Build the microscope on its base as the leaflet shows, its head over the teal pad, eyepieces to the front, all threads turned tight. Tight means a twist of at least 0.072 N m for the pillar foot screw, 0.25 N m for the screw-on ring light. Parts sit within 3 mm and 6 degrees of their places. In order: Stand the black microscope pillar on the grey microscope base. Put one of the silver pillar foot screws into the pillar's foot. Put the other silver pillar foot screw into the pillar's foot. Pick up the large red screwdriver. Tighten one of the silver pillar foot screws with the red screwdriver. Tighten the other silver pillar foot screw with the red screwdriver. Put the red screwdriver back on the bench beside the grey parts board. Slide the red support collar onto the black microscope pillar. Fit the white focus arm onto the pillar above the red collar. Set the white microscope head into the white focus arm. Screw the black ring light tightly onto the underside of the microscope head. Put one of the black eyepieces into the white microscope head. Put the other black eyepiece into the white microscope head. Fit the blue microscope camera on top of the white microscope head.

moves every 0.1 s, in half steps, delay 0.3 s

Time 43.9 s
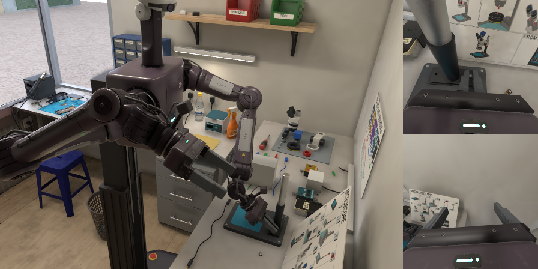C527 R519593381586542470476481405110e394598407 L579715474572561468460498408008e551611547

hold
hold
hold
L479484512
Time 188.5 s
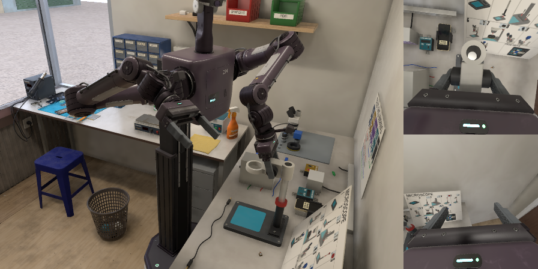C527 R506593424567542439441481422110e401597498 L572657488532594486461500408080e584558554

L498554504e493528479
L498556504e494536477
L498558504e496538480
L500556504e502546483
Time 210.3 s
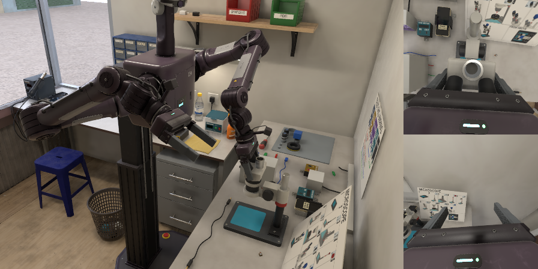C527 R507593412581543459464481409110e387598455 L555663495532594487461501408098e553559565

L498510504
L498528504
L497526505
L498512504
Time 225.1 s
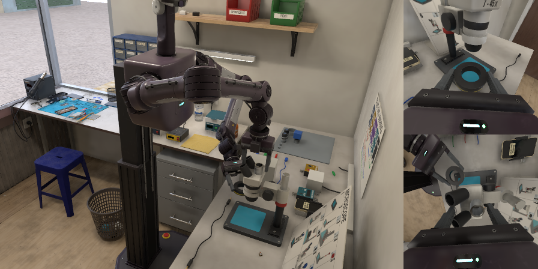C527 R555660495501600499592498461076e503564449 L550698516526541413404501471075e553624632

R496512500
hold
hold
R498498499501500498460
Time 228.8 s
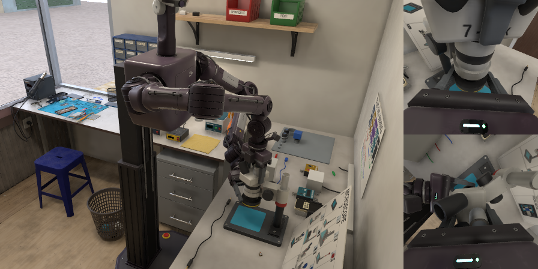C527 R555670495502600499549498413062e505574447 L556695494527541413404501471075e557628617

R496500500500606500500
R496500500500608500500e504502504
R497500501500608500500e505498507
R497500501500608500500e505498507
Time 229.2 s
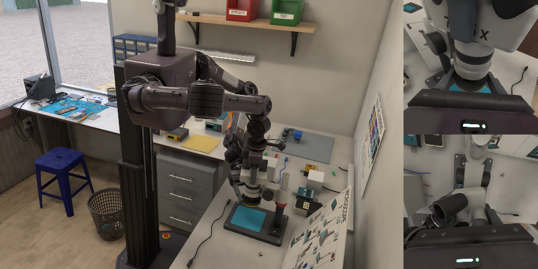C527 R555670495501600499470500405062e505573447 L556695494527541413404501471075e557627617

R497500501500606500500e504500504
R497500501500606500500e504506502
R497500501500608500500e504500504 Le504496496
R497500501500608500500
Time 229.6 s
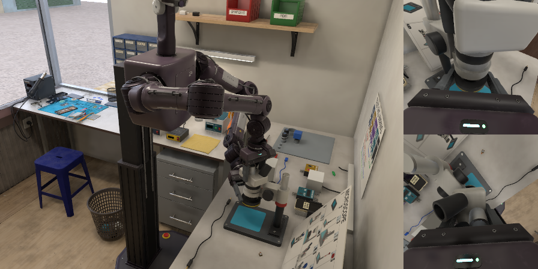C527 R554670495501600500406501466062e505573447 L556695494527541413404501471075e557627617

R498500499500606500500e504500504
R498500499502606501500e503498504
R498500499500606500500e504502504
R500500500500608500500e504502504
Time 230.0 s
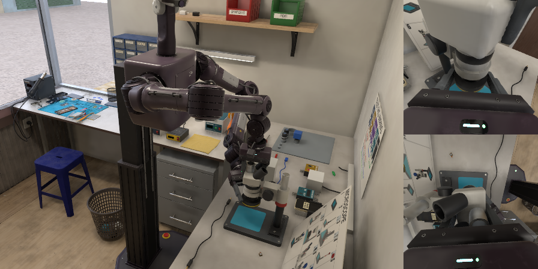C527 R554670496501600500407501537062e505574446 L556695494527541413404501471075e558627616

R498500499502608501500
R498500499502606501500e504506502
R498500499500600500500e505496507
R496500498500562500500 L496500503
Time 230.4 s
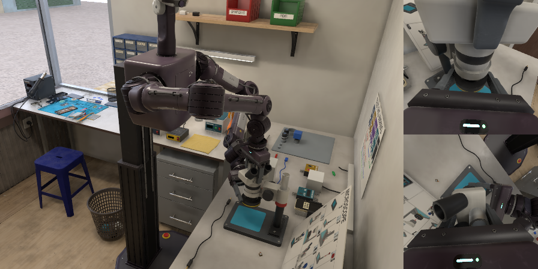C527 R555670496501600500464501593062e505574447 L555695494527541413404501471075e558627616

L496502503
hold
hold
L496500503
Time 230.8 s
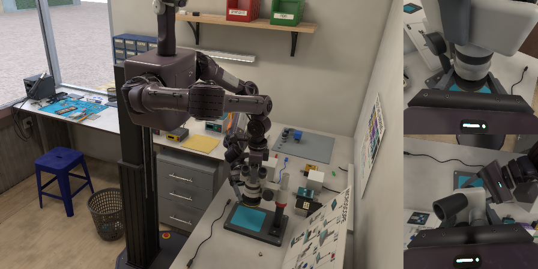C527 R555670496502600500521500598062e505575447 L555695494527541413404501471075e558627616

L496496503500500500512
hold
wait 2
L498500504
hold
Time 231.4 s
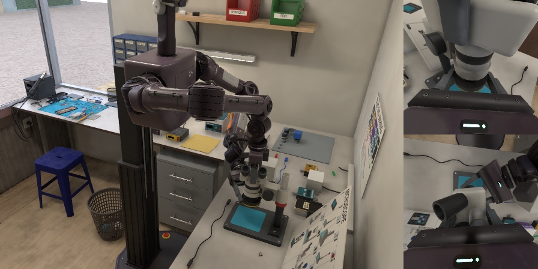C527 R555670496502600500521500598062e505575447 L555695494527541413404501471077e558627616

R496500500500492500500
R496500500499456502500
R495500502499416502500e504480511
R495500502499398502500
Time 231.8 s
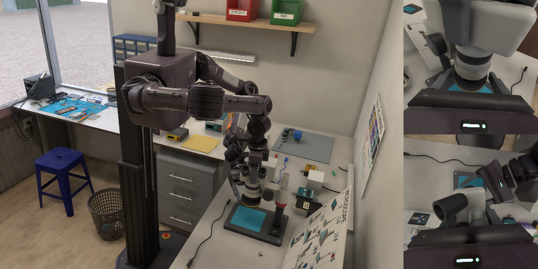C527 R555670496502600500520500598062e505575447 L555694494527541413404501471087e558627616

R494500499499396502500
R496500500499396502500e502476514
R496500498499396502500
R496500498499396502500
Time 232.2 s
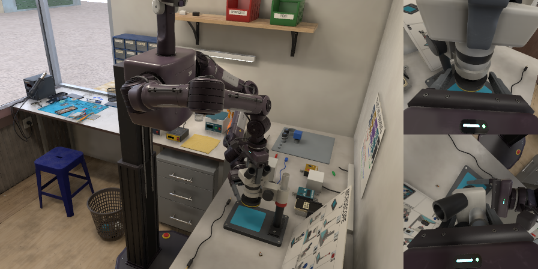C527 R555670496502600500459501591062e505571448 L555694494527541413404501471087e558627616

R496500498499396502500e503474517
R498500499499398502500
R498500499497398501500
R498500499499396502500e502474523
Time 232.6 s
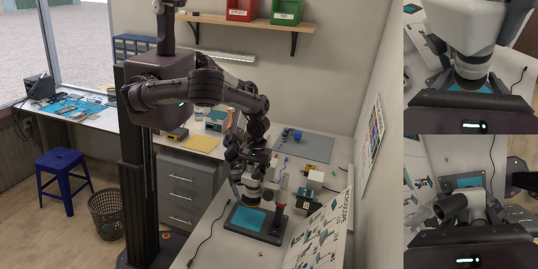C527 R554670495501600500406501534062e505566450 L555694494527541413404501471087e558627616

R498500499499396502500e503484517
R498500499497396501500e503496508
R498500499499396502500e504506500
R501500498499396502500
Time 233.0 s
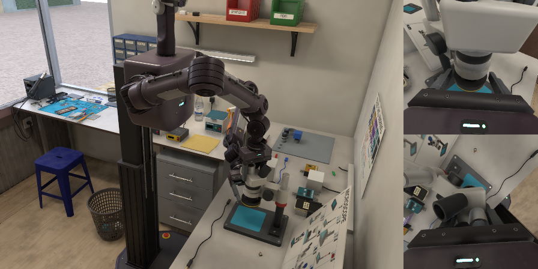C527 R554670495501600499410501457062e505560454 L555694494527541413404501471087e558627616

R500500500497398501500e504504504
R500500500497398501500e504508500
R500500500499396502500e504506500
R499500502497396501500e505500507
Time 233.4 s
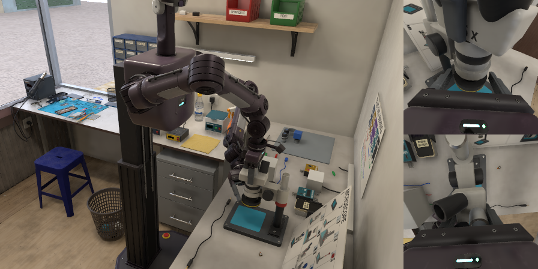C527 R555670494502600499477499403062e505559455 L555694494527541413404501471087e558627616

R499500502497396501500e504502504
R498500504499396502500e503506499
R498500504497396501500e503502504
R498500504498396499500e503502504
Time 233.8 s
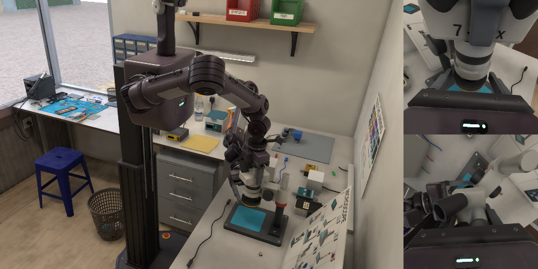C527 R555670494502600499545498411062e505559455 L555694494527541413404501471087e558627616

R496500503500396500500e503500504
R496500503499396502500e504502502
R497500505500396500500e503502504
R496500504499398502500
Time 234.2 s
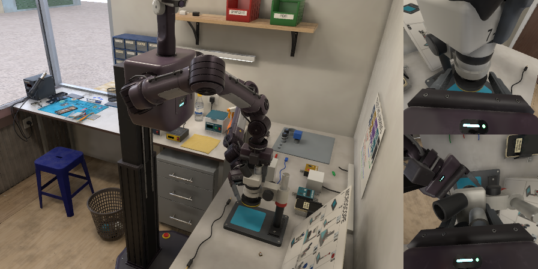C527 R556670495502600499595498470062e505559455 L555694494527541413404501471087e558627617

R496500504500404500500
R495500502500440500500
L497498501500500500460
L498498499500500500460
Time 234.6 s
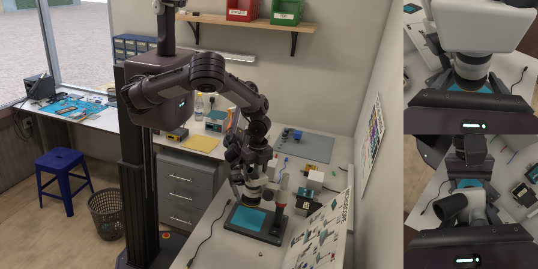C527 R556670495502600500588499547062e505557457 L555694494527541413404501471087e558627617

R495500502500500500500 L498498499500500500460
hold
hold
L499498502498500499460
